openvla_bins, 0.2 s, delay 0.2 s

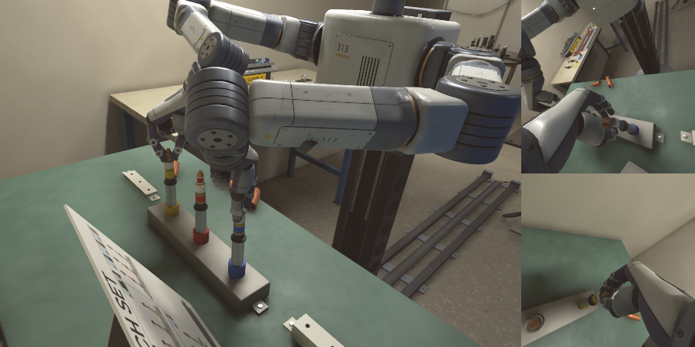R -186 -39 712, -7 88 47, -100 -9 2, 3, tips 15 37 124, 24 55 125, 6 54 125, -10 43 56, -22 42 51. L -34 54 566, -8 87 49, -13 47 -87, 23, tips 15 -28 124, 24 -66 125, 6 -66 125, -10 -40 66, -21 -39 60. Base. Camera 502, 7 -88 -48

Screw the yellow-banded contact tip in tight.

128 128 128 127 151 141 0 128 128 128 128 128 128 128 128 128 128 128 128 128 128 128 128 128 128 128 128 128 61 128 128 128 128 128 128 128 128 128 128 128 128 128 128 128 128 128 128
